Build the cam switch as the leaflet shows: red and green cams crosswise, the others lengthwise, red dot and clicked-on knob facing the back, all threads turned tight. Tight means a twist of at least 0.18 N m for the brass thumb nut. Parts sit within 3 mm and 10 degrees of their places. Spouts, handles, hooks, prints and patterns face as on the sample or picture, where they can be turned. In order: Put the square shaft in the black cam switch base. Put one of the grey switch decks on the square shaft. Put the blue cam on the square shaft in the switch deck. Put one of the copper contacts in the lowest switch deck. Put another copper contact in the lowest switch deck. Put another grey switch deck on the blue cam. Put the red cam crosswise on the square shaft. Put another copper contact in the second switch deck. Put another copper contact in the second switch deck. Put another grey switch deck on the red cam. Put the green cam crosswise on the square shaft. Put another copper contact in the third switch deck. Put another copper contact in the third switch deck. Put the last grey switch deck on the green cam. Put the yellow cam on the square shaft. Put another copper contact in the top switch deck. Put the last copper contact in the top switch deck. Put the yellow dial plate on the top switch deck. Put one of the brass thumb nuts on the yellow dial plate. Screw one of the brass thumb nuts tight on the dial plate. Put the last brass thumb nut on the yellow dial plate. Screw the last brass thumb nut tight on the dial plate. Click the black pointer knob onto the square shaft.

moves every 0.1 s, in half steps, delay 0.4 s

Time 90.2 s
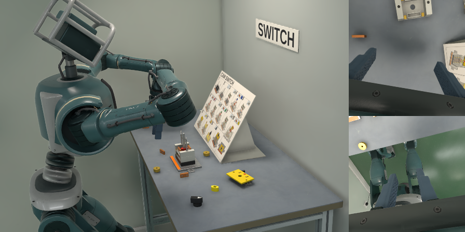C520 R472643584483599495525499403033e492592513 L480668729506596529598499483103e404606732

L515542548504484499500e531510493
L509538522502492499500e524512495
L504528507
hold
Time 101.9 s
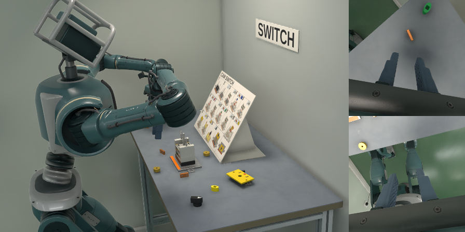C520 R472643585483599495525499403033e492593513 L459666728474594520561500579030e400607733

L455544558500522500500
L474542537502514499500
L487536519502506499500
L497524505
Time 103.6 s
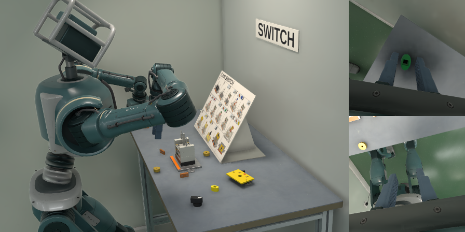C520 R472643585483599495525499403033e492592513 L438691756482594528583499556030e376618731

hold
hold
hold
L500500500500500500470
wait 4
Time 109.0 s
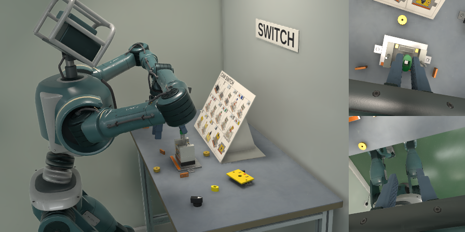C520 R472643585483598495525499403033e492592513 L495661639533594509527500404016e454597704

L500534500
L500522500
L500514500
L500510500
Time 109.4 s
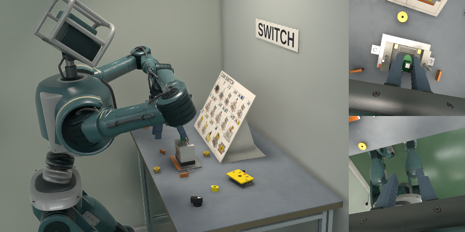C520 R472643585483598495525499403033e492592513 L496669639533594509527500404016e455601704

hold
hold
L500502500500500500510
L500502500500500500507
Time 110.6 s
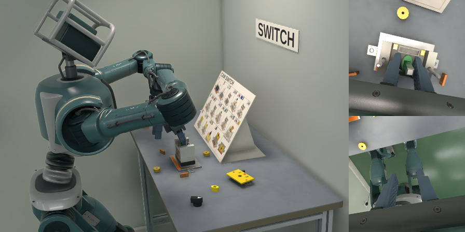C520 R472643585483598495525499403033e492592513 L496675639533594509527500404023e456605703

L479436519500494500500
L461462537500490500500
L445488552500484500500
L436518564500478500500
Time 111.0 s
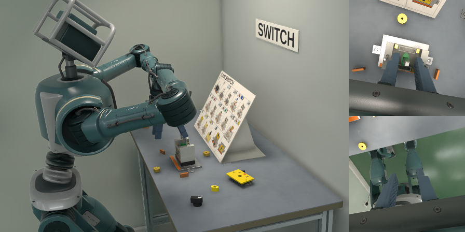C520 R472643584483598495525499403033e492592513 L495663639534594509527500404031e454598704

L431544569500474500500
L436576564501472502500
L445594552501472502500e473544529
L458598540500478500500
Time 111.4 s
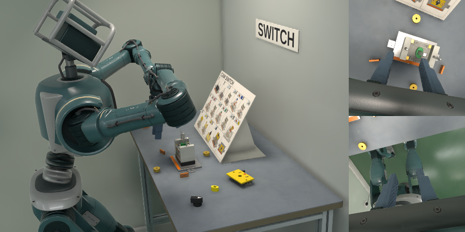C520 R472643585483598495525499403033e492592513 L486656648533594512535499406046e447594710

L471588528500484500500
L484564515
L494540506500496500500
L498518501
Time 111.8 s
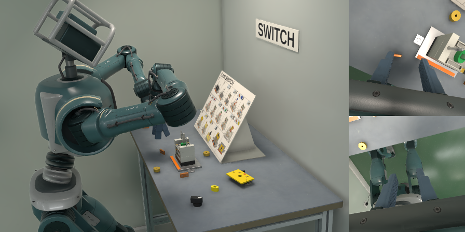C520 R472643585483598495525499403033e492592513 L474672660530594518553499415046e438602719

L500506500
hold
hold
L499510498502500501500
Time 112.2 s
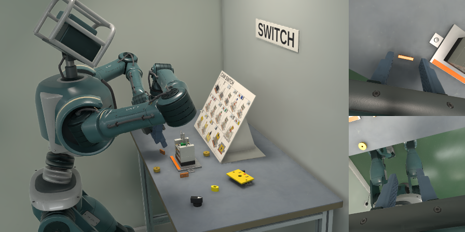C520 R472643585483599495525499403033e492592513 L471684663529594519558499418046e437610721

L499522498
L499532498
L500534500
L500526500
L500516500
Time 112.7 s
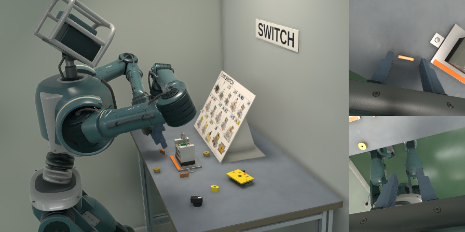C520 R472643585483599495525499403033e492592513 L471685663529594520558500418046e437611721

hold
hold
hold
L500500500500500500460
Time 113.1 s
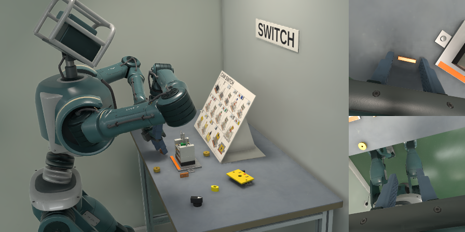C520 R472643585483598495525499403033e492592513 L471692663528594520558500418046e439614720

L500500500500500500460
L500500500500500500460
hold
hold
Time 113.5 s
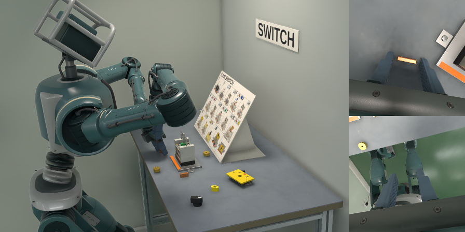C520 R472643585483598495525499403033e492592513 L471692663528594520557500418045e439615720

hold
L500492500
L500480500
L500458500500498500500
L499434498500494500500
L500426494500482500500
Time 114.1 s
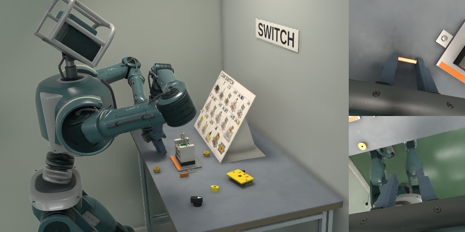C520 R472643585483598495525499403033e492592513 L471692663528594520557500418031e439615720

L499436490501468502500e520460483
L500448487501454502500
L501452483502442499500
L500452479502432499500
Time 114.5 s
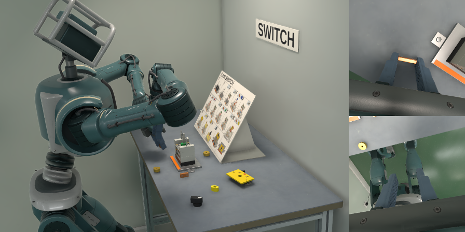C520 R472643585483598495525499403033e492592513 L471684663528594521559500419031e438610720

L499452477500430500500
L499452477500428500500e531474465
L497452478500430500500e525468465
L499454477500430500500e520468469
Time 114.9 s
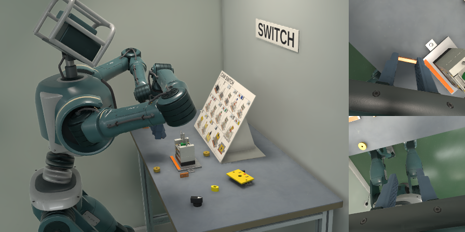C520 R472643585483598495525499403033e492592513 L471672660520594529581500441031e444604716

L503458476500430500500e513456469
L510464478500428500500e511456467
L518472478500428500500
L528482481499430498500
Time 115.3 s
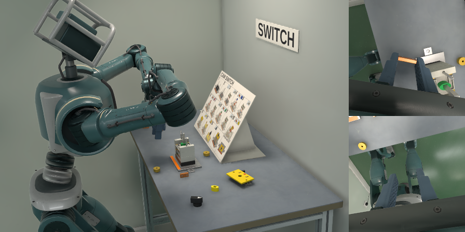C520 R472643585483598495525499403033e492592513 L470662655504593535599500488031e451598708

L537490483500430500500
L541494483502430499500
L545498482502430499500e515502481
L549500483499430498500e513502481
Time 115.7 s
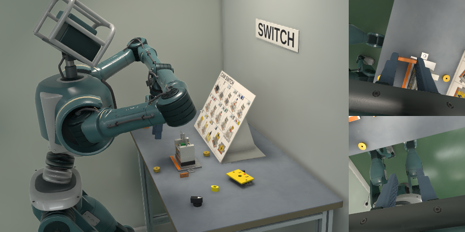C520 R472643584483599495525499403033e492592513 L471655651489594534594500533031e453591702

L551502482499428498500e512504484
L551502482499430498500e512506484
L551500482500430500500
L549500483500432500500
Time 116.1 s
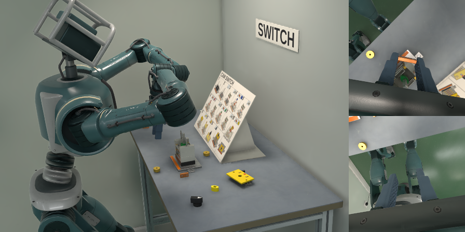C520 R472643585483599495525499403033e492592513 L480652646473594523561499579031e457591697

L545502484499438498500
L538510488501450498500
L527526492500466500500
L515546493500480500500
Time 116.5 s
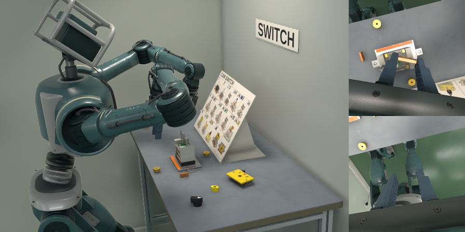C520 R472643584483599495525499403033e492592513 L491652643466594506515499599031e459593694

L508564498
L502566499
L500552500500500500500
L500528500
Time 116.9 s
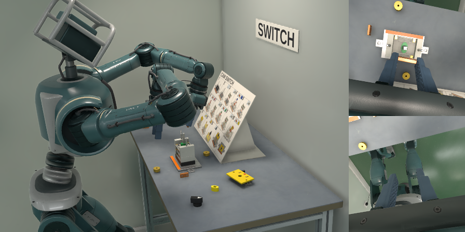C520 R472643585484599495525499403033e492592513 L499654640466594493478499598031e461596692

L498512501
hold
L500500500
hold
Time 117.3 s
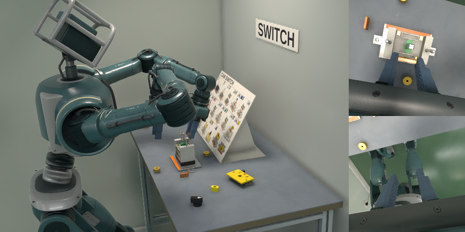C520 R472643585483598495525499403033e492592513 L500667640467594492474499597031e463602692

L500502500
L498506501499500498500
L498510501
L498512501
L500514500
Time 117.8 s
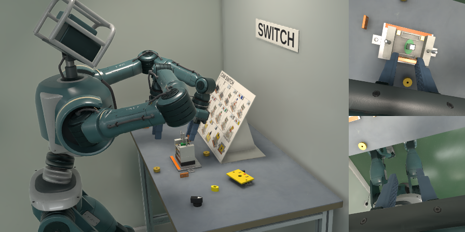C520 R472643585483598495525499403033e492592513 L500668640467594492474499597031e463603692

L500514500
L500514500
L500512500
L500510500
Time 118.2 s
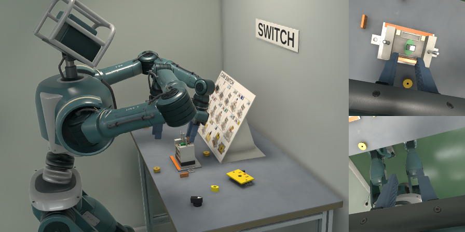C520 R472643585483598495525499403033e492592513 L500670640468594492474499597031e463604693

L500508500
hold
hold
hold
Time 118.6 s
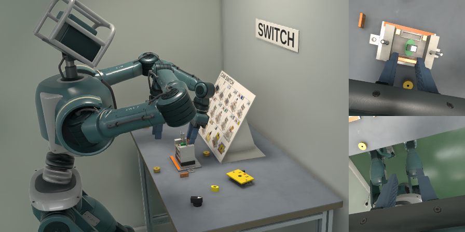C520 R472643585483598495525499403033e492592513 L500673640468594492474499597031e463605693

L500500500498500501510
L500500500498500501503
L500494500
L500480500
L500456500
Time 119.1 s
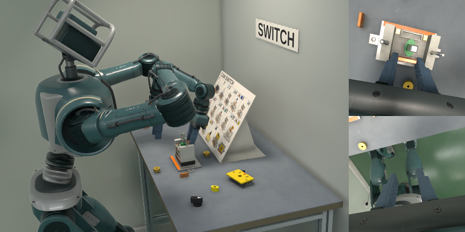C520 R472643585483598495525499403033e492592513 L500674640468594492474499597031e463606693

L500430500e494460500
L499420509502504499512
L494426523502510499500
L489448547499520498500
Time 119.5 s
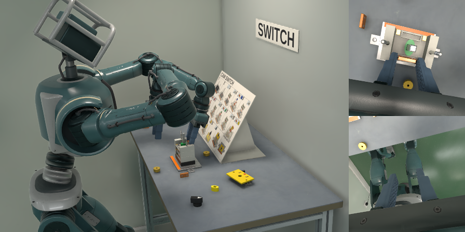C520 R472643585483598495525499403033e492592513 L500671640467594491474500597034e463605693

L484470576499534498500
L477488603501544496500e458490555
L475498623501552496500e445492565
L473502632501558496500e439500567
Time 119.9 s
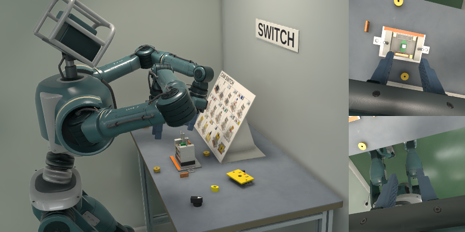C520 R472643584483598495525499403033e492592513 L499656643468594493479500598046e461598694

L470504635501560496500e433504567
L464506630498560494500
L457512626498562494500
L448524616499562496500
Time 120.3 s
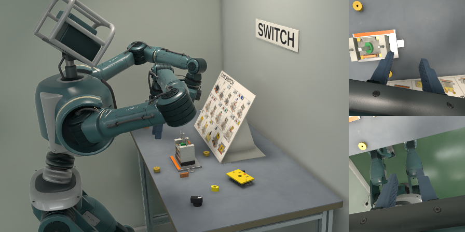C520 R472643584483598495525499403033e492592513 L494654665470595503512500599046e452595705

L437534609499560496500
L428542601497560497500e384530552
L424546594495560497500e379532541
L422548593495560497500e371538531
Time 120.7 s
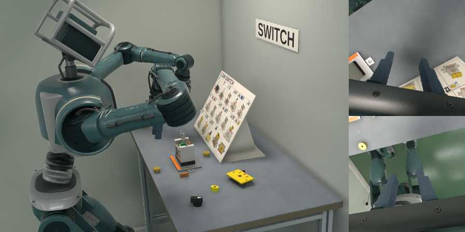C520 R472643585483598495525499403033e492592513 L487655689477597513548500588046e436598720

L421548591497558497500
L421546589496558499500
L422546587496556499500
L433548575496550499500
